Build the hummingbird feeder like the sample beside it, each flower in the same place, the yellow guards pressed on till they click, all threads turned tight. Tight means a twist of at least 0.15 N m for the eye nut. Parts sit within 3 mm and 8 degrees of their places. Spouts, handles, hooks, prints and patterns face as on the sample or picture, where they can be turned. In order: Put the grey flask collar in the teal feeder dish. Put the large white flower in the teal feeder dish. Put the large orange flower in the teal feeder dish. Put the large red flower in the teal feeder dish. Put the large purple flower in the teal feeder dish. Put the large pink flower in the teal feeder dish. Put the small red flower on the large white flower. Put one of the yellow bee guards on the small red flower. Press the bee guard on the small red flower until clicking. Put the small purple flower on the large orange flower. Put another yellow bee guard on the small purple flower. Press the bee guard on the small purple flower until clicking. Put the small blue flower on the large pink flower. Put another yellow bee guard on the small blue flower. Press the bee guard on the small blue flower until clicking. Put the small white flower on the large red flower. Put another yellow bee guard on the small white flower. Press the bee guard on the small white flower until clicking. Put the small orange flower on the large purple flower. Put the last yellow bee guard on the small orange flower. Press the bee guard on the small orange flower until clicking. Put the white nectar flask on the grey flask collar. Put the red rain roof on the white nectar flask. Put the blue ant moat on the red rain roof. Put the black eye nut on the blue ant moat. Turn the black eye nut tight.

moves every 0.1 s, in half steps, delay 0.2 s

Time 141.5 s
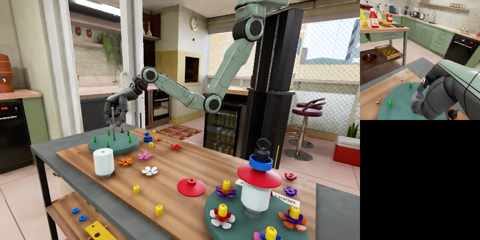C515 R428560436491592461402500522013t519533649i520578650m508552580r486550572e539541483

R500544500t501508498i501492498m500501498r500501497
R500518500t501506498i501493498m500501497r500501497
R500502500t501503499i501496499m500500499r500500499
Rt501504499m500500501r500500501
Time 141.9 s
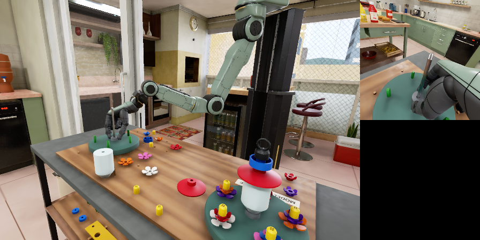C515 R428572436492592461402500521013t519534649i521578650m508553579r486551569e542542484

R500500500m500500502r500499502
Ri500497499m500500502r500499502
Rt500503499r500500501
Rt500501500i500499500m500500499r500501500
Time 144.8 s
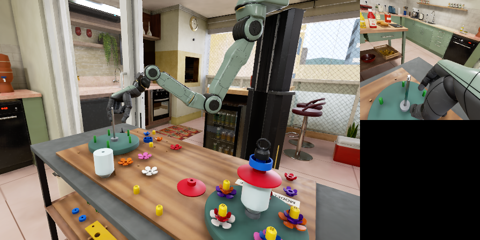C515 R429554444491592461402500522032t519522650i520593651m507552598r486548579e539541485

Rt500475497i506519498m502564532
Ri507511498m502539508
Rm502519500
hold
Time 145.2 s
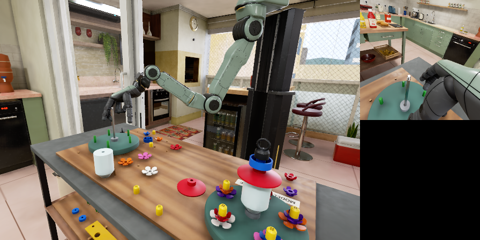C515 R429554444491592461402500522110t519489648i527623650m507614650r486548579e539541485

R504500500t500501500i501499500m500496500
R521502497501500498500t500505501i500495500m500489500
R544502493505502496500t500508501i500492500m500488500
R565504491508502493500t500510501i500493499m500490500
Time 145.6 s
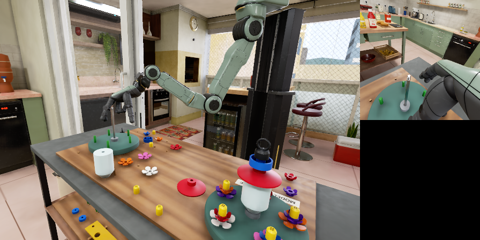C515 R430554444491592461402500522115t519488648i531622650m508621650r486548579e540542485

R577506485510502494500t500510500i500494498m500490500
R582508472511502492500t500511500i500494499m500490500
R582510454512504490500t500511500i500492500m500489500
R571510435513504488500t500511500i500490500m500489500
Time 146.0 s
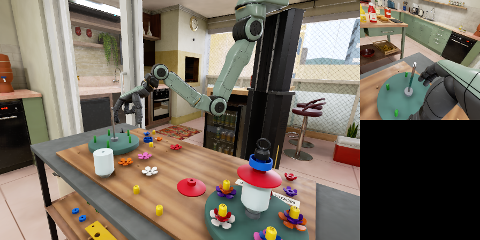C515 R448555440495594467403503524087t519502649i530611650m508605650r486548579e549545484

R558512422513502488500t500511500i500489500m500489500
R545510411512502490500t500510500i500489500m500489500
R537510406512502490500t500510500i500489500m500495500
R530510405510502489500t500510500i500489500m500495500
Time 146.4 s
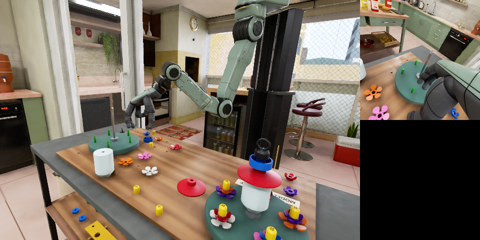C515 R460558427500597475404507527064t519514649i530600650m508593650r486548579e552545476

R530510405510502489500t500499500i500499500m500499500
R528510406512502490500t500502500i500499500m500495500r500500499
R528512406512504490500i500498500m500499500r500500501
R526514410509504491500t500505500i500495500
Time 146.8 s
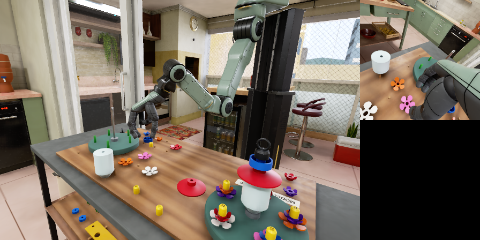C515 R467560406507598484405512530049t519521649i530590650m508587650r486548579e548539462

R522518417506502492500t500502500i500499500r500500501
R517526435506502492500t500505499i500499499m500498499r500500499
R515532454505502494500t500502500i500499500m500501500r501500500
R508534475505500496500t500503500i500498500m500499500r500500499
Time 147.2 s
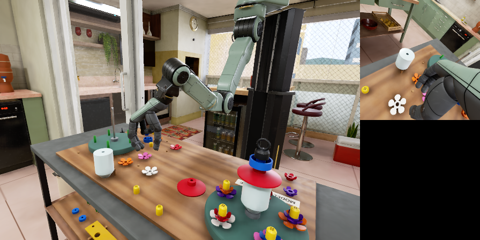C515 R473565386514599492407516534043t519525649i530588650m508586650r486548580e545531449

R502532492502500496500t500506499i500497500m500498500r500501497
R500520500t500499500i500501500m500501500r500500501
Rt500498500i500501500r500500501
Ri500501500
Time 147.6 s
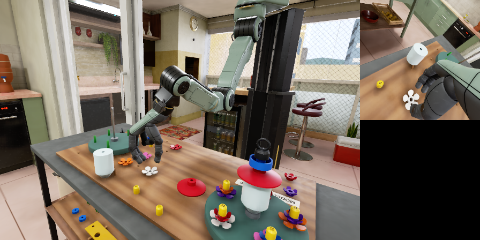C515 R475572383517598494408518535037t520529648i530585650m508584649r487549578e544530447

hold
hold
R497508501
R495516502
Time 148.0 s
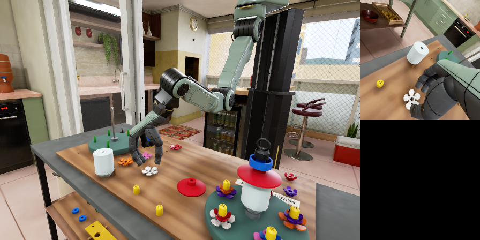C515 R474572383517598494408518534042t519526648i530586650m508587650r487548580e544530447

R495516502
R497514501
R500518500
R502524501t500502500m500499500
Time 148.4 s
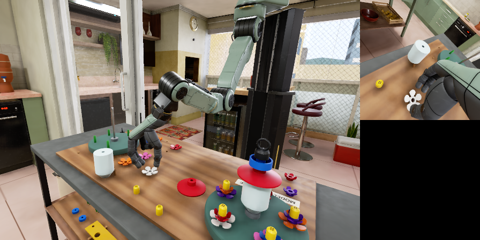C515 R474575383517598494408518534042t519526648i530586650m508587650r487548580e544530448

R502518501t500505500i500496500m500495500
R500508500
Rt500504500m500495500
Rt500501500i500501500m501500500
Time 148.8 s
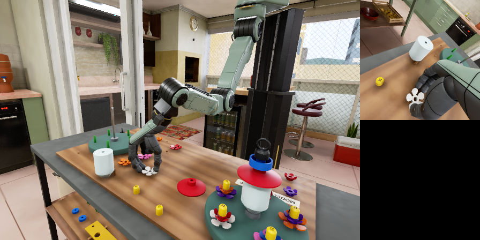C515 R474578383517598494408518534036t519529649i530584650m508583650r487548580e545531448

Rt500505499i500499500m500499499r500500499
Rt501507499m500498499r500500496
Ri500497500
Rm500497500r500500496
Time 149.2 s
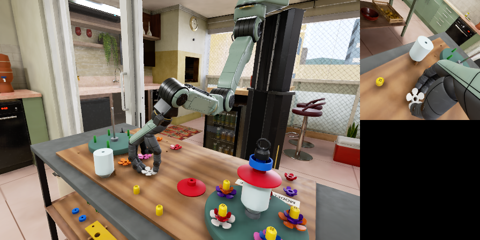C515 R474578383517598494408518534035t520530649i530584650m508583649r487549577e545531448

Rr500500497
Rr500500497
R500496500m500497499r500501497
R499478502502496501500
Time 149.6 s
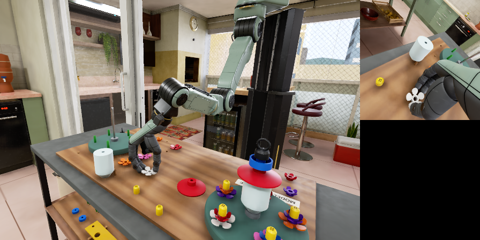C515 R474578383517598494408518534035t520529649i531583650m508583650r487549573e545531448

R496458507502492501500r500501497
R491450527501482503500
R481452551501472503500
R474464568501466503500t500507498r500501499
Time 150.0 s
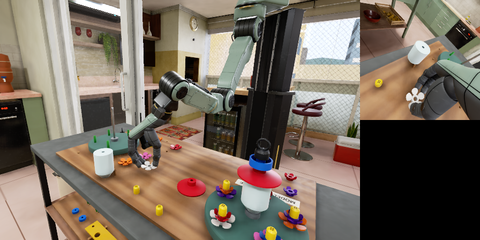C515 R473571386516599496405516528035t520529649i531583650m508582650r487550570e545532450

R471478575501464503500
R471486579501466503500
R471486579501466503500
R471488579500466504500
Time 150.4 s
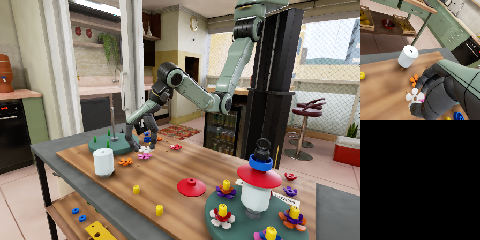C515 R467565402514599500401514502035t520529649i531583650m508582650r486551569e545537461

R469488578498466504500
R471488579499466502500
R469488578500466504500
R469490578500466504500
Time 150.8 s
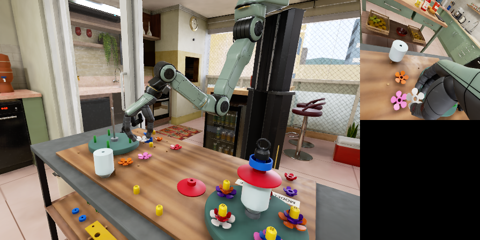C515 R460562420511599503404511475035t520529648i531583650m508582650r486551569e545541472

R469490578499466502500
R467490578499466502500
R465488577498466504500
R464488576498466504500
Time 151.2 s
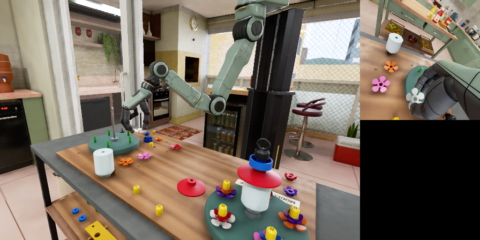C515 R453559437507600504413509451035t520529648i531583650m508582650r486551569e541542481

R458488573498466504500
R452488568499466502500
R445488564497466501500
R436488555496466503500
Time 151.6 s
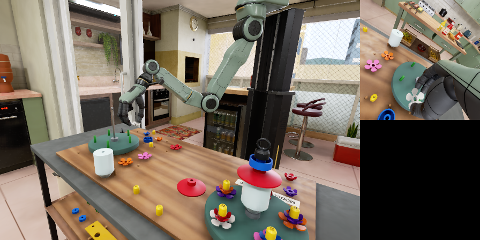C515 R443557453504600504429506429035t520529648i531583650m508582650r486551569e533539489

R430490545496466503500
R428492535498468504500
R428492526498468504500
R433496522497470501500
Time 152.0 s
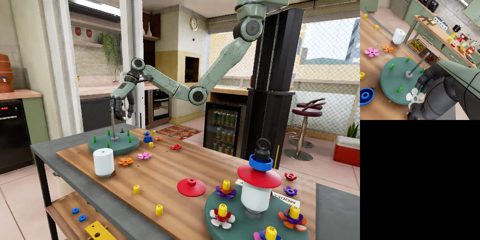C515 R426555464501600502453503412035t520529648i531583650m508582650r486551569e517529495

R438500520497474501500
R457510514498480504500
R476520508498488504500
R490518502499494502500
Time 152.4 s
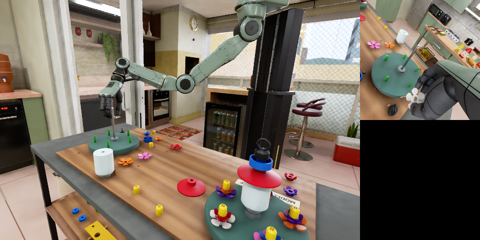C515 R414556468500600500470501405035t520529648i531583650m508582650r486551569e503515498

R497510501500496500500
hold
hold
R498482490
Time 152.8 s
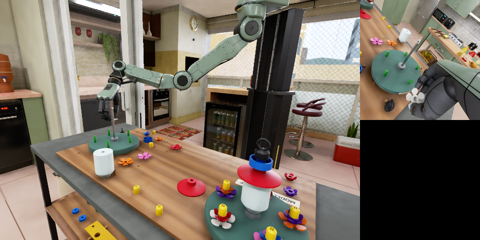C515 R413558468500600500473500404035t520529648i531583650m508582650r486551569e502513498

R496466478502500501500
R490472450504500500500
R484486425505502498500
R480494407508500497500
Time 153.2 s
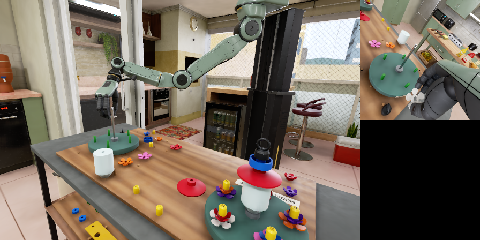C515 R412553463500600502472502404035t520529648i531583650m508582650r486551569e500510495

R480500402508500497500
R484500400507500499500
R489500402506500501500
R501502402507500499500
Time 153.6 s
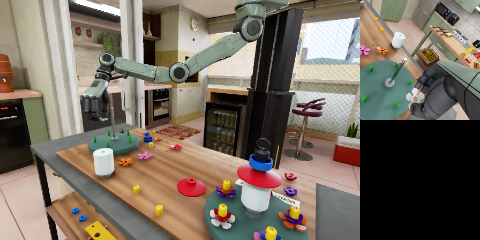C515 R408553439503600508472509404035t520529648i531583650m508582650r486551569e495500483

R515502404507500499500
R538502421506500501500
R557504441504500500500
R563504460505500498500
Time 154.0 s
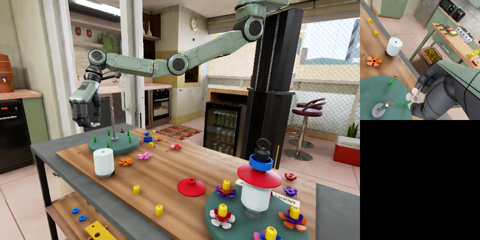C515 R414553420504599514473514405035t520529648i531583650m508582650r486551569e495496470

R558502474
R547506483503500499500
R531510489504500497500
R517508493
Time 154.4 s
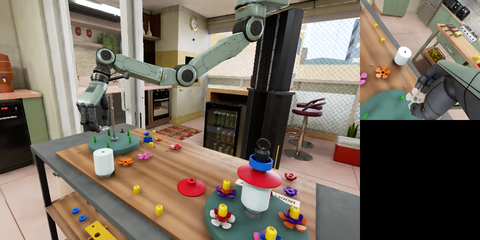C515 R425554415504599517473517405035t520529648i531583650m508582650r486551569e504508467

hold
R502502501
hold
hold
hold
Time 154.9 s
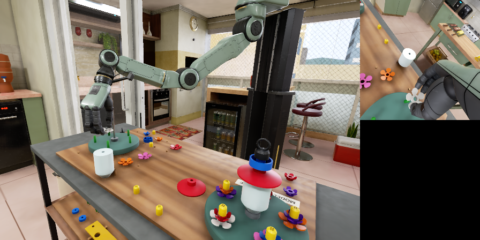C515 R427555414505598517473518406035t520529648i531583650m508582650r486551569e505509466

R500510500500498500500
R502520501500496500500
R504524502500496500500
R504524502500496500500
R503524499
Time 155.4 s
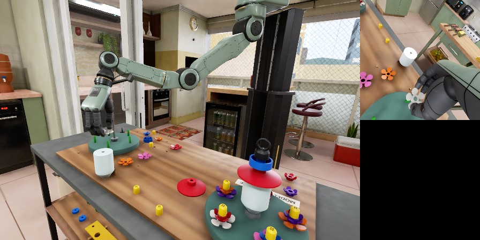C515 R427558414505598518475518405035t520529648i531583650m508582650r486551569e506510467

R501524498
R500522500499500502500
R500520500
R500518500
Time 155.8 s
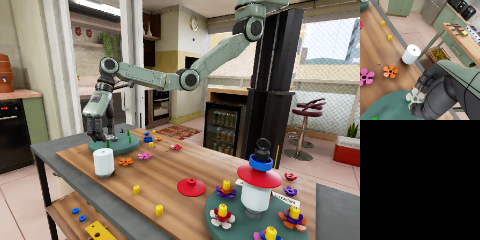C515 R427564414504598517476518405035t520529648i531583650m508582650r486551569e506511467

R500522500
R500524500
R500522500
R500516500
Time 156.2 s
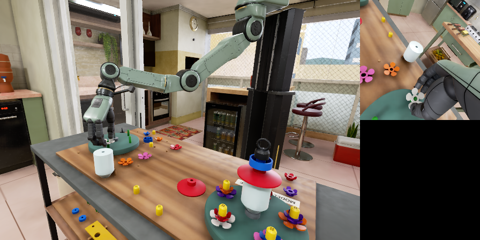C515 R427569414504598517476518405035t520529648i531583650m508582650r486551569e507512467

R500508500
hold
hold
Rt501505499m500498499
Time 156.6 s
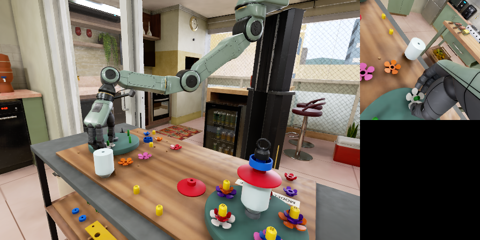C515 R427571414504598517476518405035t520529648i531583650m508582650r486551569e507512467

Rt500502500i500499500m500499500
Rt500499500i500501500m500501500
hold
Rt500499500i500502500m500501500
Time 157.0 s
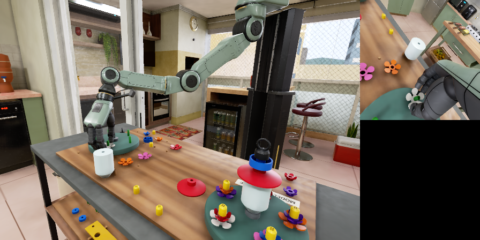C515 R427571414504598517476518405036t520528649i531584650m508583650r486551569e507512467

Rt500498500m500502500r500500501
Ri500502500m500503500r500498505
Rr500498507
Rr500499507
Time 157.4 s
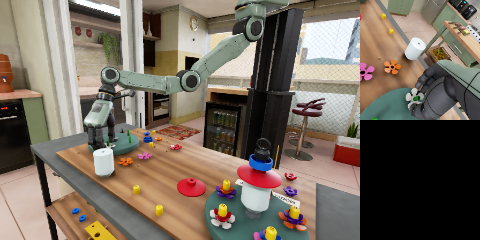C515 R427571414504598517476518405039t520527649i531586650m509585650r487550571e507512467

R500498500r500500505
R500494500r500500503
R503478499500504500500r500500502
R506466496500510500500
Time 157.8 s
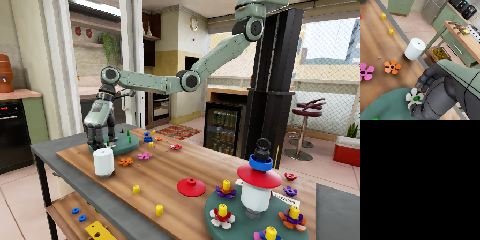C515 R427570414504598517476518405041t520527649i531586650m509586650r487549578e507512467

R512472490500522500500
R516484486501532498500
R520494483500536500500
R520498483500538500500
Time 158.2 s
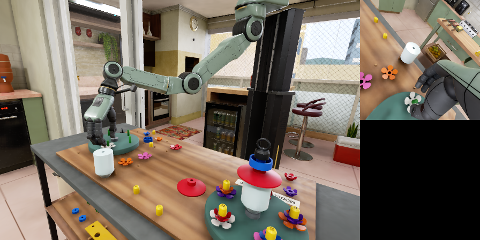C515 R430565412507598516461518410041t520526649i531586650m509586650r487549579e511516466

R519502485500538500500
R519502485500536500500
R522504484500536500500
R520504483500536500500
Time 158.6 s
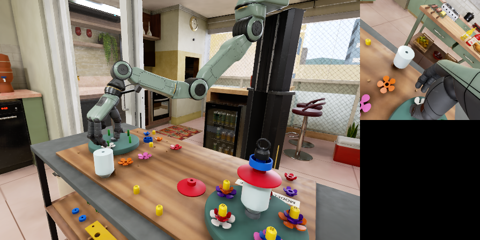C515 R435565408512598513434517427041t520526649i531586650m509586650r487549579e518522465

R519504485500536500500
R519504485500538500500
R520504483500538500500
R522504484500536500500
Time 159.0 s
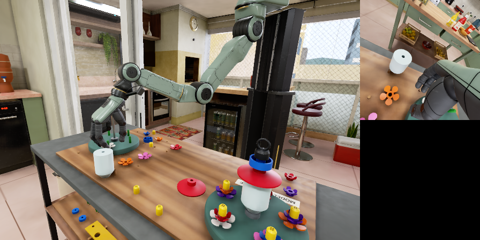C515 R439566405514599509418517446041t520526649i531586650m509586650r487549579e524526463

R521506486502536501500
R519506485503536499500
R520506483501536498500
R519506485500538500500
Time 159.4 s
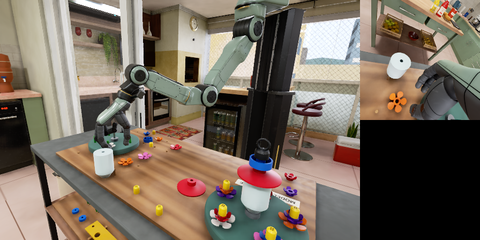C515 R444567401517598505405518475041t520526649i531586650m509586650r487549579e528528460

R520508488500538500500
R520510488500536500500
R514516489500532500500
R508522493500526500500
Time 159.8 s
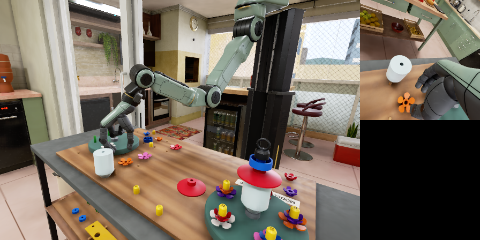C515 R447569398517598500402517499041t520526649i531586650m509586650r487549579e532528456

R504514497500514500500
hold
hold
R502512501
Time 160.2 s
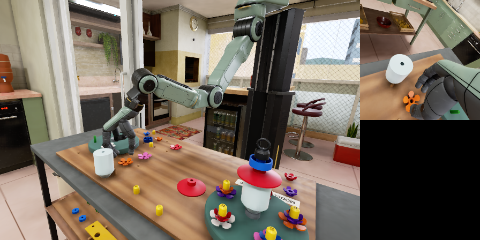C515 R449572397517598498402517511041t520526649i531586650m509586650r487549579e533528455

R502526501
R502532501
R500528500t500501500i500498500m500498500
R500518500t500505500i500494500m500495500
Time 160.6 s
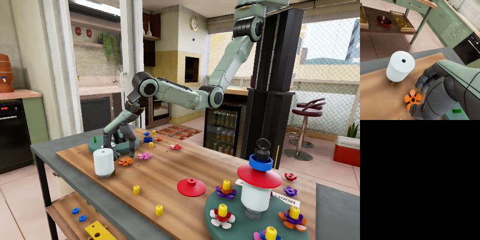C515 R449576397517598498402518511041t520526649i531586650m509586650r487549579e533529455

hold
Ri500494500m500495500
R500502500t500503499i500499499m500499499
Rt500507498i500498499m499498499r500500498
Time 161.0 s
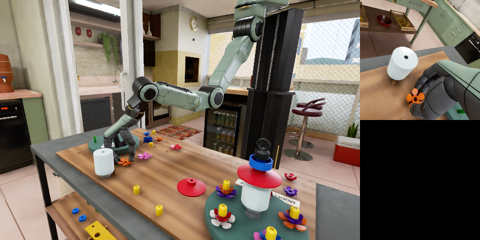C515 R449578397517598498402517511035t520528649i531582650m509582650r487549579e533529455

Rr500500496
Ri499496500m500497500
Rm500497499r500500497
Rr500500497
hold
